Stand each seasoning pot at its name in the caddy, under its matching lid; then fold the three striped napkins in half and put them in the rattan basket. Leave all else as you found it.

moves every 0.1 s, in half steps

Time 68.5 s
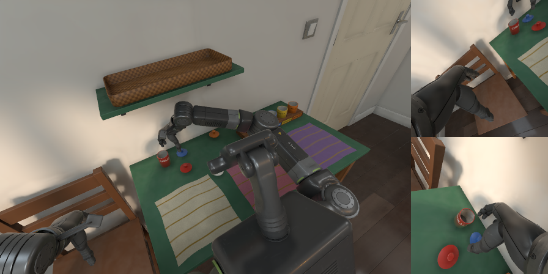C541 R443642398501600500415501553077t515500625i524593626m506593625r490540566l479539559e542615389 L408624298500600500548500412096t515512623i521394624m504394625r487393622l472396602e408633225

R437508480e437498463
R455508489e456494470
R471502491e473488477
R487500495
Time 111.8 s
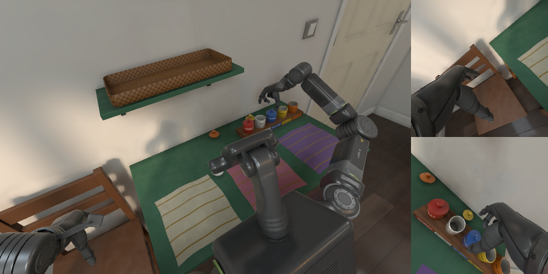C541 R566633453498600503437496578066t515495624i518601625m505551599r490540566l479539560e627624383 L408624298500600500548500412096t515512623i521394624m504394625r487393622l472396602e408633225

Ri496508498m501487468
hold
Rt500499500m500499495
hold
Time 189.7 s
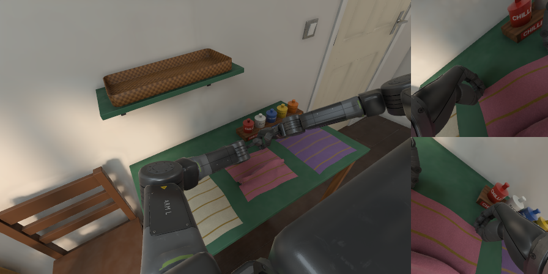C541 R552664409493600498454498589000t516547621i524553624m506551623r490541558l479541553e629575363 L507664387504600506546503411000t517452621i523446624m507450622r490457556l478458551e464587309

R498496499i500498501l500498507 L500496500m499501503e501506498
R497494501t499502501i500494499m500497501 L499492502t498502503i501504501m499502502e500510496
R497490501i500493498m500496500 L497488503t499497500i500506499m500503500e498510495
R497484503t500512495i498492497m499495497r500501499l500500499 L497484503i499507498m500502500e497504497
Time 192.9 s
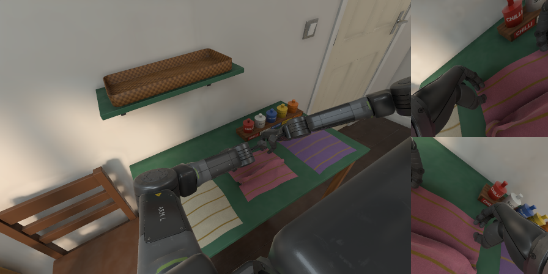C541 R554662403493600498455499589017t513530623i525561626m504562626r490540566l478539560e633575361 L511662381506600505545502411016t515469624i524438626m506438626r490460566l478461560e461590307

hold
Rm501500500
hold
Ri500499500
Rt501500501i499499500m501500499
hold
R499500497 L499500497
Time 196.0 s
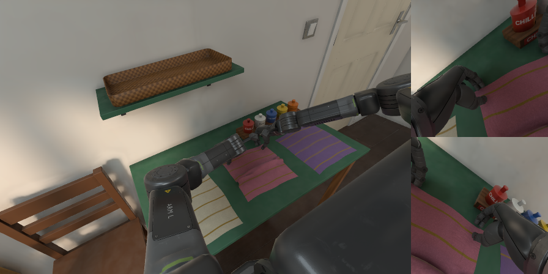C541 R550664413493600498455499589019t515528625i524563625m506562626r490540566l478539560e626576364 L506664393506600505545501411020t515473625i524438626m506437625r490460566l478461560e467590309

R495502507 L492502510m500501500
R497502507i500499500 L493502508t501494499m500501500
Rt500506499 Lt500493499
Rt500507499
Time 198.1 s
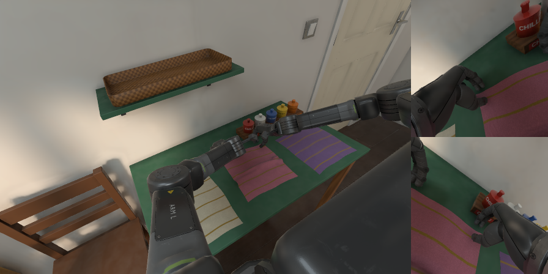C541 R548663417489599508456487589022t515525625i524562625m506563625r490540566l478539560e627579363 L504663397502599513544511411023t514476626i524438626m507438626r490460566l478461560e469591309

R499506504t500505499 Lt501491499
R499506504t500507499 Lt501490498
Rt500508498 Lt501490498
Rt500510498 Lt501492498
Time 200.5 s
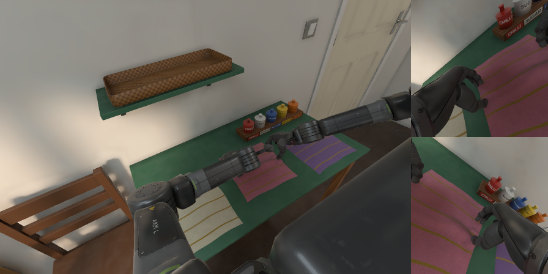C541 R560660394493600500459497591037t515521624i524573625m506573625r490540566l478539560e641574356 L514659374506600505541502409038t515480625i524427626m506426626r490460566l478461560e459596301

hold
hold
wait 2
R499498497 L499500497
R499502497 L499502497
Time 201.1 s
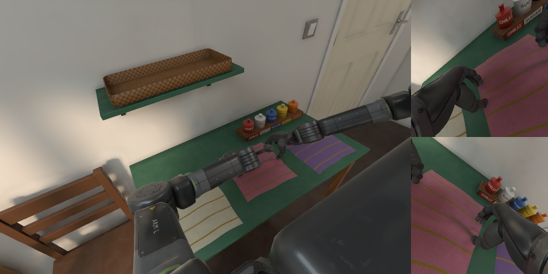C541 R560660394493600500459497591037t515521624i524573625m506573625r490540566l478539560e641573356 L514659374506600505541502409038t515480625i524427626m506426626r490460566l478461560e459596301

R500504496 L499504497
R500506496 L500506500
R497504497 L501506498
R497504497 L499506497
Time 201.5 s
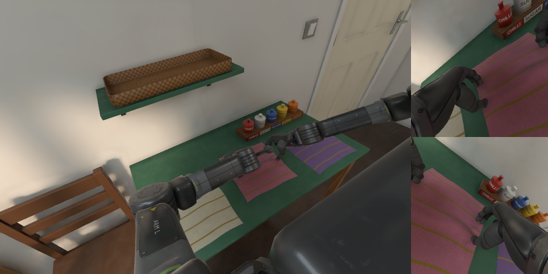C541 R560661394493600500459497591037t515521624i524573625m506573625r490540566l478539560e641574356 L514661374506600504541502409038t515480625i524427626m506426626r490460566l478461560e459597301

R499504497 L499504497
R501506496 L498504499
R499506497 L501504498
R499506497 L501506498
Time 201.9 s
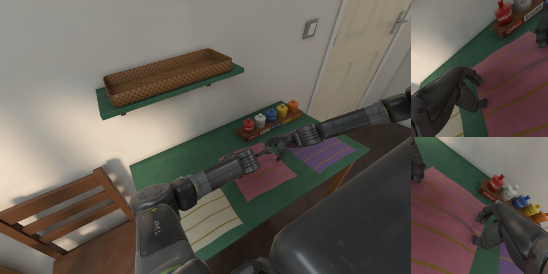C541 R560663394493600499459497591037t515521624i524573625m506573625r490540566l478539560e640575356 L514662374506600504541502409038t515480625i524427626m506426626r490460566l478461560e459597301

R499506497 L501506498
R501504498 L499506497
R501504498 L499504497
R501504498 L499506497
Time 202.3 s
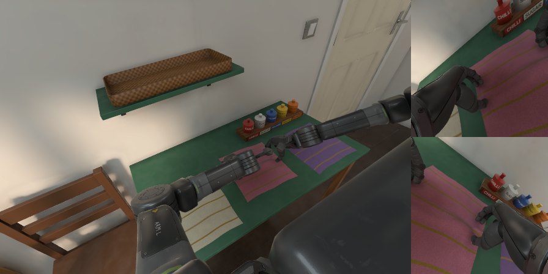C541 R560664394492600500459497591038t515521624i524573625m506573625r490540566l478539560e640576356 L514663374506600505541502409038t515480625i524427626m506426626r490460566l478461560e460598301

R501506498t500502500i500499500 L498506499t500497500i500502500m500502500
R500506500t501507499i499497499m500498499r500501499l501500499 L498506499t500493499i499504499m500504499r500500498l501500499
R499506502t500503500i500497500m500496500r500501500 L497508501t501488498i499507499m500506499r500500497l501500497
R496506505t501505499i500498500m500498500 L497506503t502482496i499508498m500508497r500500497
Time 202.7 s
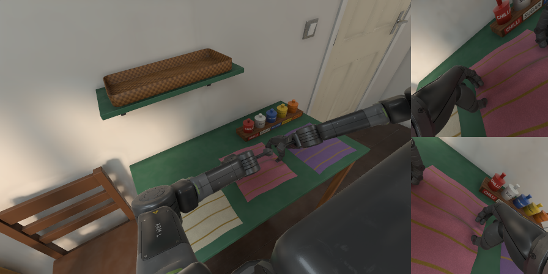C541 R560664394492600499459498591034t515521624i524570625m506570625r490541565l479539559e640576356 L515664373506600504540501409031t514477624i523432625m506431625r490460564l479461558e460598301

Rt500499500i500501500m500500501r500500501 L493506506t503476494i499510498m500509497r500500497l501500497
R497504507t500502500i499500500m499500500 L495504509i500508498m500508498r500500497
R498504506t501512498i499495499m500495499r500500499l500500499 L496502505t501489497i500506499m499506499r500500497l500500498
R498504506t502525495i499489498m500490497r500500497l500500498 L497502501t500498500r500500497l500500498
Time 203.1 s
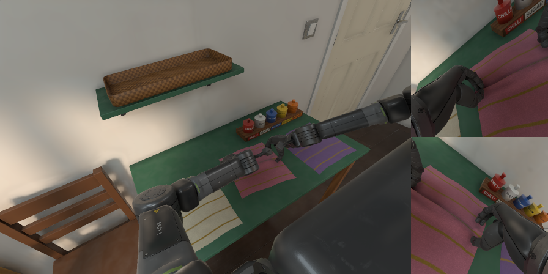C541 R560664395493600499459498591032t515521624i523567625m506567624r490540565l479539558e639576356 L514665375506600505541502409000t517455619i523441623m506440622r490460560l479461555e461599301

Rt503535489i499486496m500487495l500500497 L497502501m500503500l500500498
R496502505t503527491i499488497m499489496r500500497 L497504503t499502501i500502500m500502501r500499497l500499498
R495498502i499491498m499492498r500500497l501500498 L497504503t500500501m500502501l500499498
R495498502t498482506i501508503m500504504r500500503l500500503 L497504501t500500501
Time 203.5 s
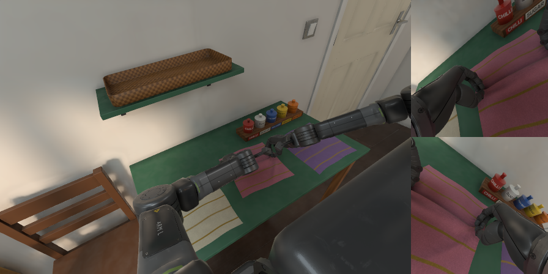C541 R559665396493600499459498591000t517545619i523559623m505558622r491540562l479539556e639576357 L514665376506600505541502409000t516457620i523443623m506443622r491459557l479460552e461599301

R497502503t499493503i501502501m501502502l500500503 L496504500t500495499i500503500m500502500r499499499l500499499
R499504504t500506499i500496499m500496499r499501500l500501500 L495504502
R499506502t502523491i499488496m500491496r499500497l500500497 Lt501490496i499506499m500505499r500498499l500499499
R499506504m500491496r500500497l501500497 L496506505t501490496
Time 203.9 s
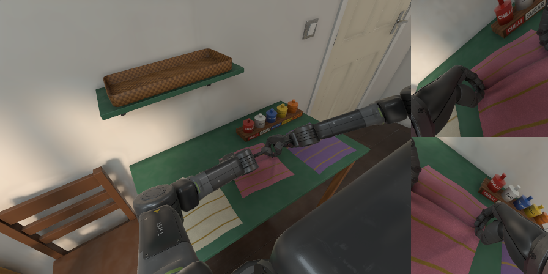C541 R559665396492600500459497591000t516543621i523557623m506556622r490540562l479540556e638577357 L513664376506600505541502409000t516457621i523445624m506444622r490458556l478459551e461598301

R497506503t502519492i498491497m500491497r500500497l501500498 L494506504t502484493i499508497m500507497
R497506503t503519491i498490497r500500497l501501498 L494506504t502483493i499508497m500507497r499499500
R498506506t503520491m499491497l500500498 L494504504t502480491i498509496m500508497
R499506504t503521490i498489496m499491496r500501497l500500498 L494504504t502479490i498510496m499508497
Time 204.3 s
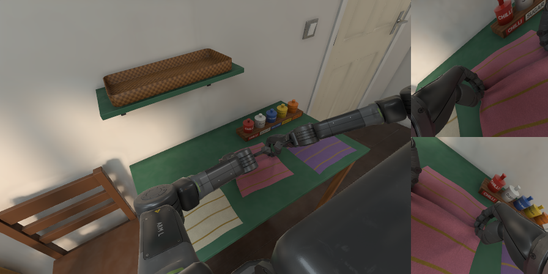C541 R559665397492600500459497591000t515543621i523555623m507554622r490540560l479540554e638577357 L514664377506600505540502409000t516456621i523446624m506447622r490457556l478459551e461598301

R499504504m499491496l500501498 Li498511496m499508497
Rt504522490i498489496m499491496r500501498 L492506504t503480490
Rr500501498l500501499 Li498511496m500507497
Rm499491496 Lt503485493
Rt504523489i498488495m499490495r499501499l500501499 L496506499
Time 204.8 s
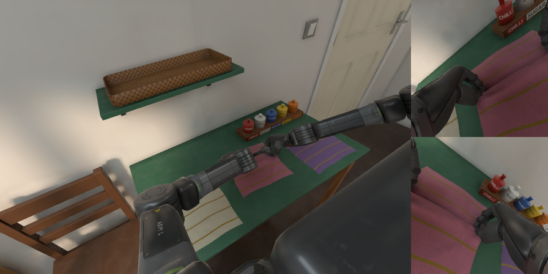C541 R558664397492600500459497591000t515543622i522555624m506553623r490542556l478541551e638577357 L513664377506600505541502409000t515450619i523449623m506449622r490457556l478459551e461598301

Rr499501499 Lt503484492i498510496m499508496
hold
hold
Lt504484492
R497500501 L497500501500500500500t500509505i500499502m502497503r501503510l501502509
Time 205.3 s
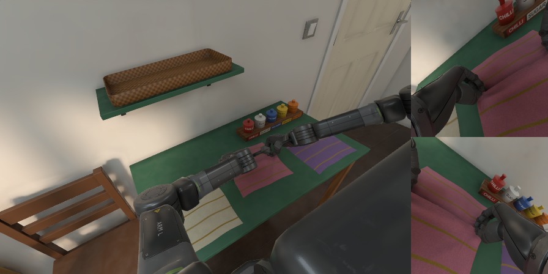C541 R558664397492600500459497591000t515544622i522555624m506553623r490543556l478542551e638577357 L513664377506600505541502409000t515449619i523450623m505450622r490457556l478459551e461598301

Lt500508505i500500502m502499503
Lt500505504i500502501
R500500500 Lt500502502i500504499m501502501l500500502
L498504499t500501502i500505499m500503501
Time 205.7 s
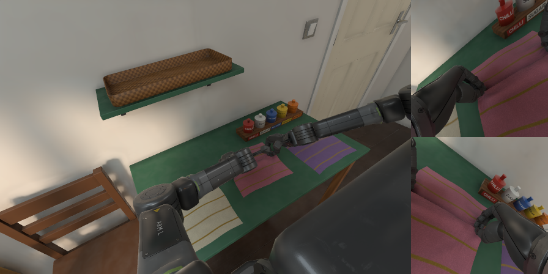C541 R558664397492600500459497591000t515544622i522555624m506553623r490543556l478542551e638577357 L513664377506600505541502409000t516453623i525448626m506451624r491460566l479461560e461598301

Lt499499500i499504499m500499500
Lt500489495i496510497m499505497r499500498l500500498
Lt502475488i493517492m499512493r500500497
Lt503471486i493519491m499515492r500500497l501500497
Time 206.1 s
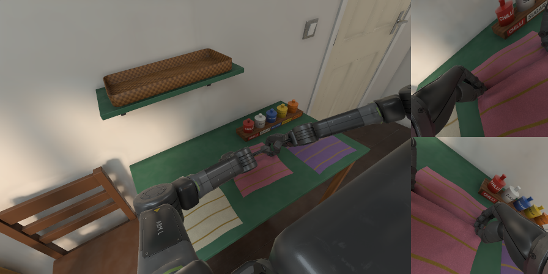C541 R558664397492600500459497591000t515544622i522555624m506553623r490543556l478542551e638577357 L513664378506600505541502409000t516450623i526451625m505452624r490460564l479461558e461598301

Lt503473486r500500497
Li493514494r500500497l501499498
Li493515493r500500497l500500498
Lr500500497l500500498
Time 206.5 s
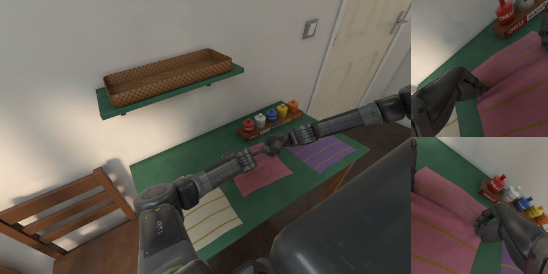C541 R558664397492600499459497591000t515544622i522555624m506553623r490543556l478542551e638577357 L513664378506600505541502409000t516447622i525451625m505455623r490460561l479460555e461598301

Ll500500498
R500498500 L500498496r500499497l500499498
R500494500 L500492496l500499498
R500490500 L499484497l500499498
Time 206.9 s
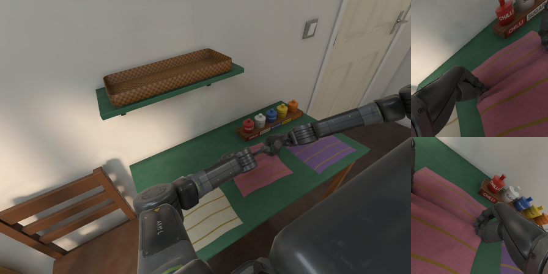C541 R558664397493600499459497591000t515544622i522555624m506553623r490543556l478542551e638576357 L513664377506600505541502409000t516447622i525452625m505455623r490459557l479459553e461598301

R499486497 L498478499t503476487m500511493
R499486497m499490495 L499480497t502482491i495511495m500508495r499499500l501500500
R499486497i499488495 L500484496t501493497i497506498m500502499r500501502l501501504
R499486497 L501488496t500510502i498496500m501490504r500501506l501503505
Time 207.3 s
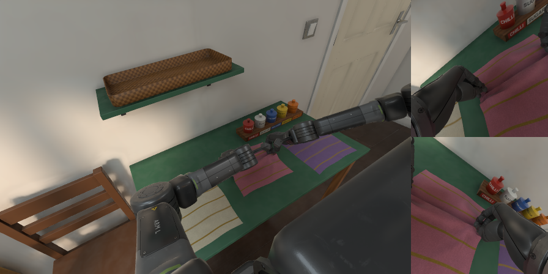C541 R558662397493600499459497591000t516551619i524555624m505546620r490543556l478542551e638575357 L513660377506600505541502409000t516447622i526451625m505459621r490460559l479460554e460597302

R499486497 L502490494t499515503i498493501m501488505l500501506
R499488497t502515492i497487495 L502494494t499513502i498497500m501488504
R500490500t499487505i499502501m502509505r500500502l500499502 L500496494t498515503i500496501r500500502l500500503
Rt499492505i499497501m502505505r500498510l501497509 Lt498518503i501494501m500486505r500500502
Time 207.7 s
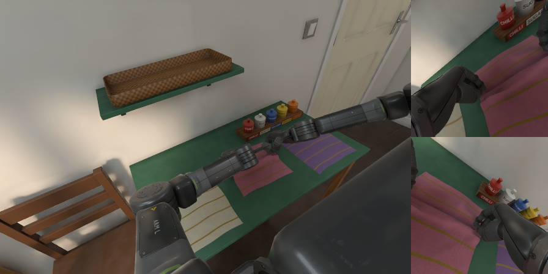C541 R558660398493600500459497591000t517549621i524557625m505548622r490542557l478541552e639574357 L513659377506600505541502409000t516448620i525448625m505458619r490460564l479461559e460597302

R499496497m501503505 Lt498523503i501488501m500484505r500500502
Ri499494500m501502503r500499507 Lt498525504i502485502m500478507r500500502
Rt499506498i498491497m500498499r500500501l500500501 Lt498523502i500483501m500481503
Rt498500500i499494498m500502500r500500497l501500497 Lt499515500i499487499m500483501
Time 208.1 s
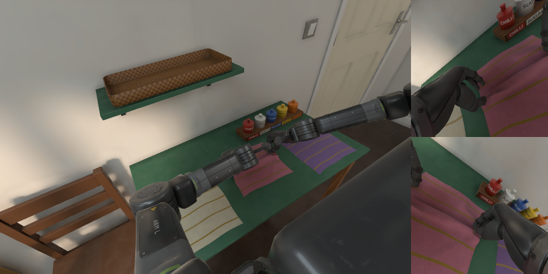C541 R558660398493600500459497591000t517547623i524554627m506546623r490540565l479539559e639574357 L513660377506600505541502409031t514477624i526429627m505433625r490460566l479461560e460597301

Rt498499500 Lt500509500m501489500
Ri499496498r500500497
Rm500502502 Li499500500
Rt499497500i499497499m500504502l500501500 Lt501499501i499501500
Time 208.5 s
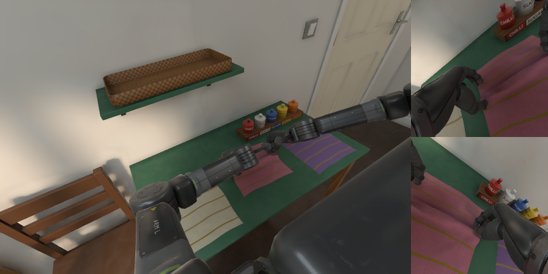C541 R558660397493600499459497591000t517547623i525554626m506547623r490540562l479539556e639574357 L513660377506600505541502409043t514483624i525424626m506425625r490460566l479461560e460597301

R500496496t499495501i499498499m500505502r500500502l500500501 L500498496t501499501
R500496494t498488501i499504499m500512502l500500502 L502498494
R504498491t498487502i500504500m500508502r500500502 L503498493
R502498490498500499500i500505500m500509501r500500502l500500502 L503498493
